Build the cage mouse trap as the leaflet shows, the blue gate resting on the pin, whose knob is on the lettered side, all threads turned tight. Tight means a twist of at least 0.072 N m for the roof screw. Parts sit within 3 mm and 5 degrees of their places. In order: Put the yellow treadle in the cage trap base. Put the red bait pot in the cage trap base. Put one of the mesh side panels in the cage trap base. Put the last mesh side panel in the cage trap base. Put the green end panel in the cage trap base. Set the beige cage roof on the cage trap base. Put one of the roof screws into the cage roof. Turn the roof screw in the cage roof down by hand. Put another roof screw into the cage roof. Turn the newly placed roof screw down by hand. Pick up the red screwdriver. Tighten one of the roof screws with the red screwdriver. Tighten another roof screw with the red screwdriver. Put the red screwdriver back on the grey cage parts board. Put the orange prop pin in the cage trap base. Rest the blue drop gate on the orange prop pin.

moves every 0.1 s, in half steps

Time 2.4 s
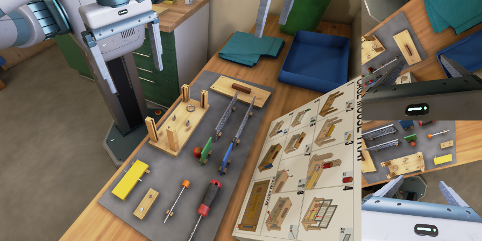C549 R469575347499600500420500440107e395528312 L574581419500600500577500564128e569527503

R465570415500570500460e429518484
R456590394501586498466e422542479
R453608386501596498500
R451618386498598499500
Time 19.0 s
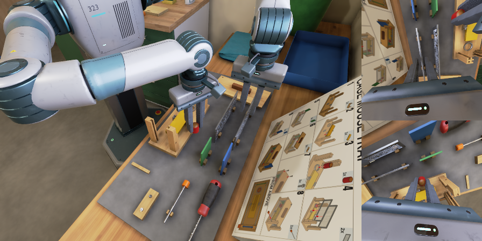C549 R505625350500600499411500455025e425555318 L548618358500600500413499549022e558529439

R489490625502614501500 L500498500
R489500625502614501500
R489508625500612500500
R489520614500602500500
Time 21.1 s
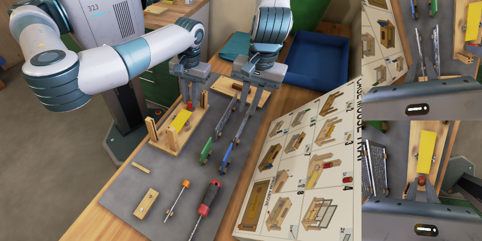C549 R502630381500600500413500549025e438556326 L548618358500600500413500549022e558528440

R499518502 L501548496
R499518502 L499548497499500497500
R497512501 L497534501
R497506501
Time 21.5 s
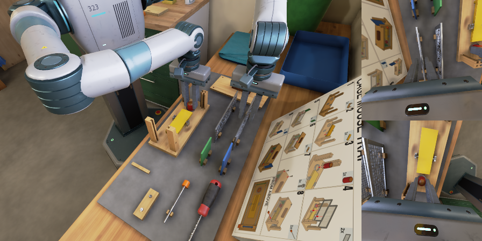C549 R502633381500600500413500549025e438558326 L548626357500600500413500549022e558533438

L497502501
hold
hold
L497498501500500500478
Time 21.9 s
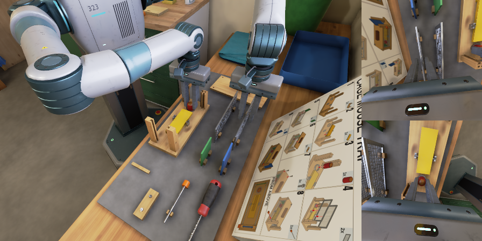C549 R502633381500600500413501549025e438558326 L548626357501600500413501549022e558533438

L497498501
hold
hold
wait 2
R498500499501500498511
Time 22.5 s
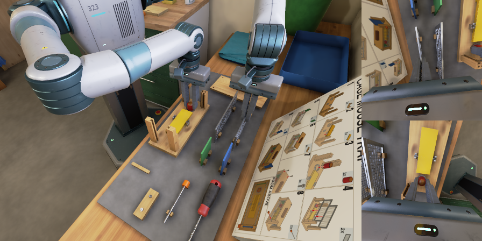C549 R502633381500600500413500549025e438558326 L548627357501600500413501549004e558533438

hold
hold
R497498501500500500500
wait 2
R499480502
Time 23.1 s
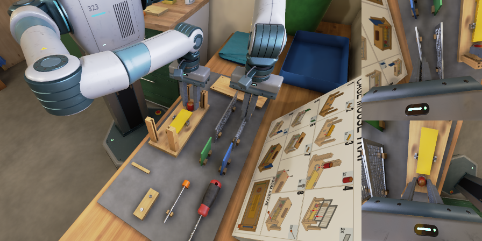C549 R502633381501600500413501549036e438558326 L548627357500600500413500549004e558533438

R498450499
R500418485
R497400460
R499402422
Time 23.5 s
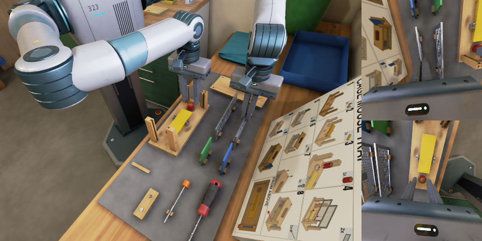C549 R502625379501600500413501549036e436552325 L548627357500600500413500549004e558533438

R498416383
R497438352500502500486
R495460334
R498478327 L498484499
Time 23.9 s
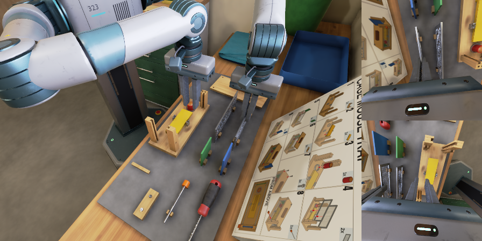C549 R503612357501600500413500549022e426547319 L548627357500600500413500549004e558533438

R497494324 L497456501
R497508324497500501500 L488422504
R496520326 L472394506
R498532344 L443386514e479434509
